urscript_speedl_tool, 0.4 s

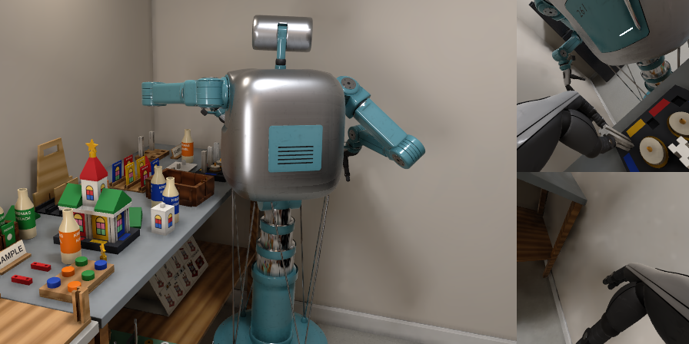R 377 664 2030, 2 100 -9, -24 9 97, 96, tips 15 -12 123, 21 106 124, 4 106 125. L -83 561 2058, -2 100 1, -96 -2 27, 5, tips 15 -32 124, 16 -60 125, 7 -45 63. Base. Camera 664, 1 31 95, 100 -4 0

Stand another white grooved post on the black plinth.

speedl(in_tool([0.000, 0.000, 0.000, 0.00, 0.00, 0.00]), a=5) # right
rq_move(0) # right
set_thumb([0.000, 0.000, 0.000]) # right
set_index([0.000, 0.000, 0.000]) # right
set_middle([0.000, 0.000, 0.000]) # right
speedl(in_tool([0.000, 0.007, 0.006, 0.07, 0.00, 0.00]), a=5) # left
rq_move(255) # left
set_thumb([0.000, 0.000, 0.000]) # left
set_index([0.000, 0.000, 0.000]) # left
set_middle([0.000, 0.000, 0.000]) # left
set_base([0.000, 0.000, 0.000])
